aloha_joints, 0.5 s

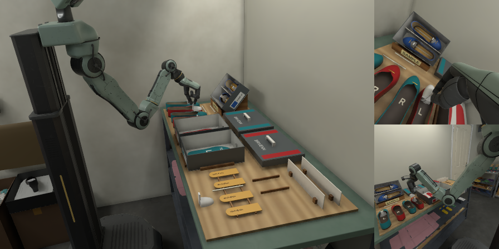R joints -37 27 111 -24 -107 26, 578 301 155, -1 -1 -100, 100 -4 -1, 0, tips 19 47 149, 22 67 151, 8 53 78, -13 50 70. Torso joints 587. Base. Camera 333 -1349 767, 11 90 -41, 99 -15 -7
[-0.653, 0.468, 1.945, -0.414, -1.869, 0.451, 0.00, 0.019, 0.047, 0.149, 0.022, 0.067, 0.151, 0.008, 0.053, 0.078, -0.013, 0.050, 0.070, 0.587, 0.000, 0.000, 0.000]

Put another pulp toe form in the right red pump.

[-0.886, 0.582, 1.638, -0.507, -1.765, 0.701, 0.00, 0.021, 0.054, 0.147, 0.023, 0.059, 0.149, 0.008, 0.053, 0.078, -0.013, 0.051, 0.069, 0.587, 0.000, 0.000, 0.000]
